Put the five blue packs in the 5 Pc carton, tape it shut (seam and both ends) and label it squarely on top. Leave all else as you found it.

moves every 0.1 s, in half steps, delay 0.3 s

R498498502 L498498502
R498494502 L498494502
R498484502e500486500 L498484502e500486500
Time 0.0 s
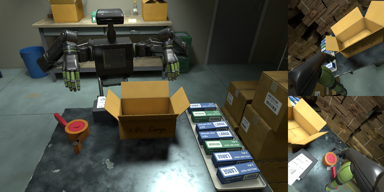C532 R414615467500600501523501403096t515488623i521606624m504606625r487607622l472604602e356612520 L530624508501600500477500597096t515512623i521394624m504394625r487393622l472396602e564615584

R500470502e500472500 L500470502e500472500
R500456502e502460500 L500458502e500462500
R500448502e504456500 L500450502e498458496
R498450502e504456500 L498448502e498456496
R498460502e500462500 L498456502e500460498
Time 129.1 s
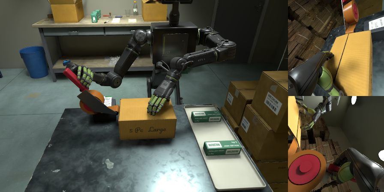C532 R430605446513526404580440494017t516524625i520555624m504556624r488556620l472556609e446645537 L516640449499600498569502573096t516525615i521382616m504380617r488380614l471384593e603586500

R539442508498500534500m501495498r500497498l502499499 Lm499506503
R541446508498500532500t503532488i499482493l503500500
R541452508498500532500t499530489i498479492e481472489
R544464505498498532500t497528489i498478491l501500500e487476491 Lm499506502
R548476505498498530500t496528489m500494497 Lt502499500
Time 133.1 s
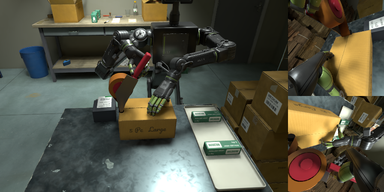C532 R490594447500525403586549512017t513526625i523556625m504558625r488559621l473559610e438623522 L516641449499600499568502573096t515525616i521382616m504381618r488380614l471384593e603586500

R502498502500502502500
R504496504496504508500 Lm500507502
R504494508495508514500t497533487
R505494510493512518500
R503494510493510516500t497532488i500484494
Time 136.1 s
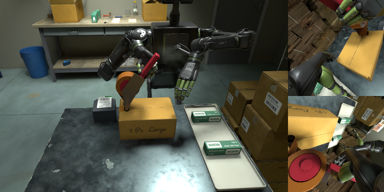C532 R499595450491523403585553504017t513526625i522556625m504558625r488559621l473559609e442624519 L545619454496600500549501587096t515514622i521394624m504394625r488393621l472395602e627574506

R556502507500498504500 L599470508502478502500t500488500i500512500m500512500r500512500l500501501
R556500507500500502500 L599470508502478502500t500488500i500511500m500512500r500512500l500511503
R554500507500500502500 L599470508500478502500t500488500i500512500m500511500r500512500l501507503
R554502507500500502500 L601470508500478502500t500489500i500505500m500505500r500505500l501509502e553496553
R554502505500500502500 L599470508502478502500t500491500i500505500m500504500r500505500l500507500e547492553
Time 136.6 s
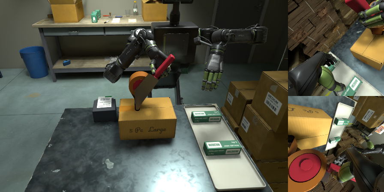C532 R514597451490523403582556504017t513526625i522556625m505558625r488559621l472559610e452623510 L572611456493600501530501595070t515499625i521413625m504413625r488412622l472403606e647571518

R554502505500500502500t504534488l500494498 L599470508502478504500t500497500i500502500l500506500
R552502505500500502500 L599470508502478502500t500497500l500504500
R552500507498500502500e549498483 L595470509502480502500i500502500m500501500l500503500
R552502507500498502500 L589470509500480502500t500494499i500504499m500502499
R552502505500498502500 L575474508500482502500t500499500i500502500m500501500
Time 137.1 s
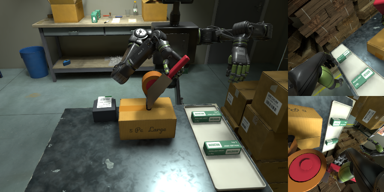C532 R529598452488522403580560504017t514525625i522556625m505558625r488559621l472559610e464621503 L599603458490599500509501600049t515486625i521422626m504422625r488422622l472417609e661571532

R552502505500500502500 L552482505500488502500i500499500
R550502507500500502500 L528490502500494500500
R548500505500500502500 L508494502m500499500
R538500506e527484490 L498496502
R526500505500500500500t505534488i498487495m500497499r501494498e512482491
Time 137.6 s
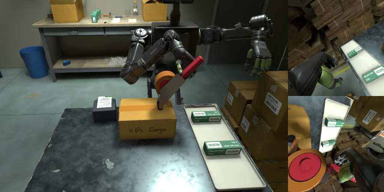C532 R546599453488521403577564504017t514525625i522556625m505558625r488558621l472558609e480618498 L620597459487599499494500600045t515484624i521423625m504423625r488422622l472420609e669572543

R514500503e502486494
hold
hold
R498498502
R498498502
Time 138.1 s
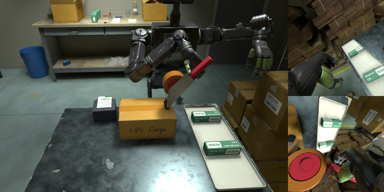C532 R552599454487521403576565504017t514525625i522556625m505558625r488558621l472558609e484614496 L620597459488599499494500600046t515484624i521423625m504422625r488422622l472420609e669572543

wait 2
R496498502 L496498502
hold
R496498502
hold
L496496502
hold
R500500502
R506502502t506534487l501495499e494488496
R514502501500498500500e500482494 L490496501
R520502503500498502500e508482494 L480492499
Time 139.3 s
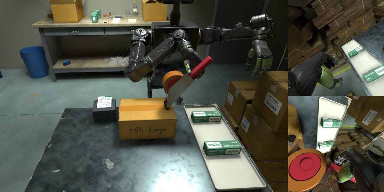C532 R552599454487521403576565504017t514525625i521556625m505558625r488558621l472558609e483614496 L620597459488599499494500600046t515484624i521423625m504422625r488422622l472420609e669572543

R524508505500498504500e510478493 L466486496
R524510503498500506500e508468492 L454482495
R524514503499500510500e512464491 L446478493
R524518505499500514500e516464491 L442476493
R524520505499500518500 L440476493e468474468
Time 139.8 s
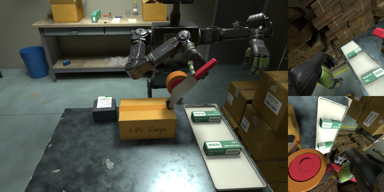C532 R558601454487520403573569505017t514525625i521556625m505558625r488558621l473559610e484609494 L615595458488599499494501600046t515484624i521423625m504422625r488422622l472420609e667571541

R522522505499500520500 L440478493502500500500e466474468
R522522505499498520500 L444482493e466476470
R522522505499498520500 L450492493
R522522505499500520500 L460508496
R522524505499500522500 L472524500
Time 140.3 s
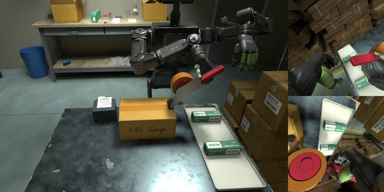C532 R564607454483516403559581503017t515526625i521556625m505558625r488558621l473559610e491601492 L599590456488599499494500600046t515484624i521423625m504422625r488422622l472420609e659564532

R520524505499500522500 L484536501
R518522505497500520500e530484502 L490540501
R512516505497500516500e520478501 L494534500
R506510504499500510500e516482501 L494522502
R502504502
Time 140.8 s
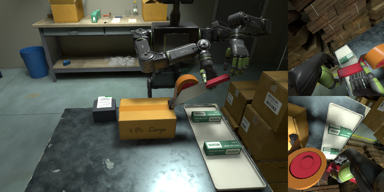C532 R571614455480510403537593502017t516526625i522557626m505558625r488558621l473557609e503597493 L591597454488599499494500600046t515484624i521423625m504422625r488422622l472420609e655565527

L496500502
Rt504532488r500494497
hold
L498500502t500499500r500502500l500502500
L498510504498500500500t500494500i500503500m500501500
L498520506496502500500t500498500i500502500m500502500
L498528504t500494499i500503500
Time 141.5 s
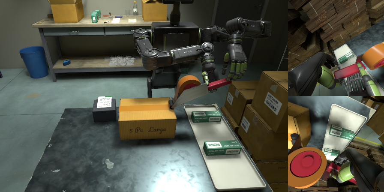C532 R572616455480509403532595502017t516526625i522557626m505558625r488558621l473557609e505595493 L591600454488599499494500600046t515484624i521423625m504422625r488422622l472420609e655566527

L498532502498500498500t500501500i500501500
L496526502
L496514502t500503500i500499500
L496506502
Lt500501500
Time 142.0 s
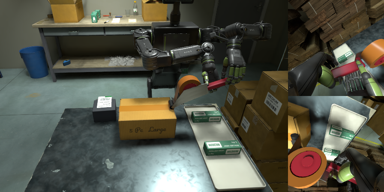C532 R572616455479509403532595502017t516526625i522557626m505558625r488558620l473557609e505595493 L591607455488599498495502600039t515479624i521425625m504424625r488424622l472422609e657570527

hold
Lt500495500i500505500m500505500r500505500l500506500
hold
Lt500495500i500505500r500505500
Rt503532488l500495498 Lt500501500i500505500m500505500r500505500l500505500
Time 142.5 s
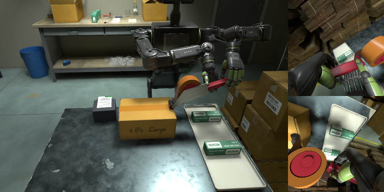C532 R572616455480509403532595502017t516526625i522557626m505558625r488558620l473557609e505595493 L591609455488599497495502600042t515482624i521425625m504424625r488424622l472422609e657571527

Li500505500m500505500r500505500l500505500
Li500505500r500505500l500505500
Li500500499m500505500r500505500l500505500
Lt501488498i500505499m500502499r500505500
Lt502476494i500510497m500504498r500503500
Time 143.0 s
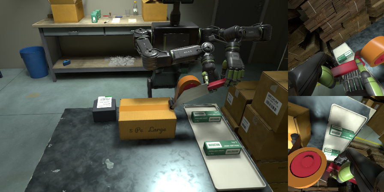C532 R572616455479509403532595502017t516526625i522557626m505558625r488557620l472557609e505595493 L591609455488599497495502600033t515480624i521432626m504432625r488432622l472431609e657571527

R496496502500500496500 Lt503467489i499516495m500506497r500504499
Lt503469490m500507497r500506498
R498498502 Lt502469490i499516495m500508497l500501500
hold
hold
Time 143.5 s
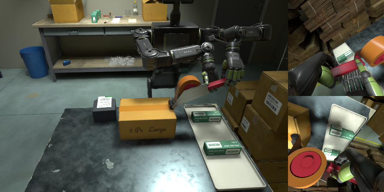C532 R572616455480509403532595502017t516526625i521557626m505558625r488557620l472557609e505595493 L591609455488599497495502600028t515477624i521434625m504433625r487435622l472435609e657571527

Rt502532488l502496499
L500498502
R502498502500500500500 L504500502498500502500
R508498502500500504500e512482501 L510502499498500506500
R516494501498498506500e522472503 L520498501500500508500
R522486503498498506500e528468504 L526492503498498508500
R526484505498500506500e537466510 L532492504498498508500e511512511
R530482506498500508500t500529489i498481492m500494498l501497499e543462512 L536494506500500508500e524508529
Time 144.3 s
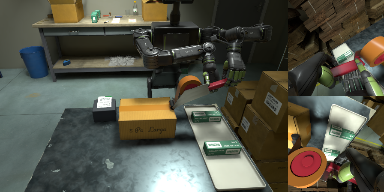C532 R574616455479509403530595502017t516527625i521558626m505558625r488558620l473557609e507594493 L592609454485599497495502600028t515477624i521434625m504434625r487435622l472436609e658572528

R528484506 L534496506
R522486505498500500500 L528498504
R510488501
Rt499528490i501481493 L502500502
L498502502
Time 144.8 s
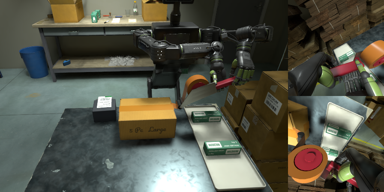C532 R582615456479508402524597503016t517529624i519561626m504560626r488557620l472555609e516586496 L601608455479598497495502600028t515477624i521434625m504434624r487438621l472436609e664574535

hold
hold
R494500502502498500500 L498510502504496500500
R492508500506496500500 L496520502508494500500
R492514500504496498500t498528489 L496524500508496498500
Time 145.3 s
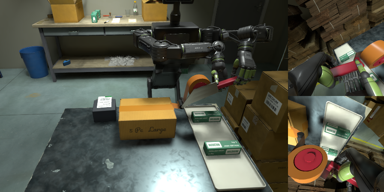C532 R583614455479508403524597503016t517529625i521561626m504560626r488558620l473556609e518586496 L602608455479598497495502600028t515477624i521434625m504434624r487438621l472436609e665574536

R492514500 L496522500
R494506502 L496514502
hold
Rt497528489i499480492m500493497 L500502504
hold
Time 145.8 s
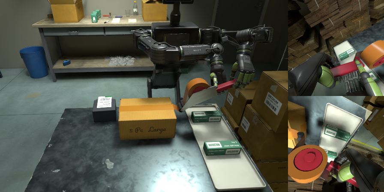C532 R583619455481511402524597507016t517529625i521561626m504560626r488558620l473556609e516588496 L601612455479598500493498600028t515477624i521434625m504434624r487438621l472436609e664575534

R494492500 L496502502
R484494501 L486502501i499517495m500507499
R470494500500500498500 L472504500
R452494499t496528489 L454504499
R444494497 L446504499502500498500
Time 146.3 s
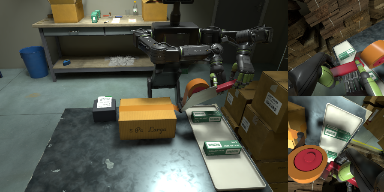C532 R582619455481511402524597507016t517529625i521561626m504559626r488558620l473556609e515588495 L601612455479598500493498600028t515477624i521435625m504434624r487438621l472436609e663575534

R460494500 L462504500
R484492501 L486506503
R512494503 L516506505500500500500e509500510
R530496504t495527490 L534508506
R532498506 L534508506
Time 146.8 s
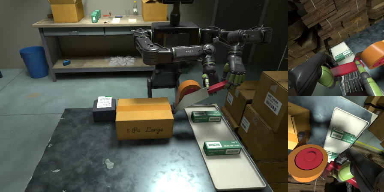C532 R573620455482513402525596508016t516530625i521561626m504560626r488558620l472555609e506589493 L591613454480598500493498600028t515477624i521435625m504434625r487439621l472436609e659574528

R524498505 L526510505
R510496501 L512506503
hold
hold
hold
